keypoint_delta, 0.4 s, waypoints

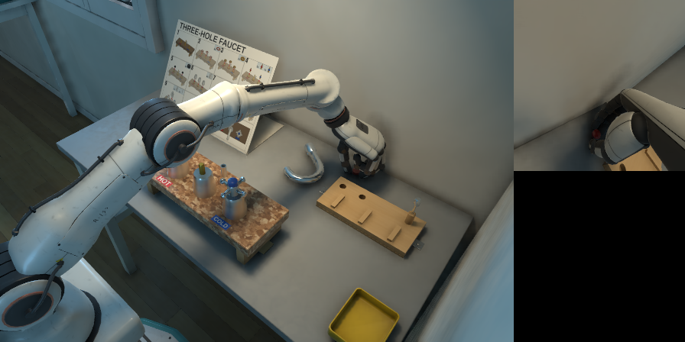R 280 755 780, 0 100 0, 98 1 -20, 20, tips 21 46 177, 34 87 178, 9 87 178, -14 57 94, -30 55 84. Base. Camera 777, 0 70 71, 100 1 0

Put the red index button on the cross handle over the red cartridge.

R500501500520499496481499504t500503500i500496500m500495499r500500499l500500500 B500500500
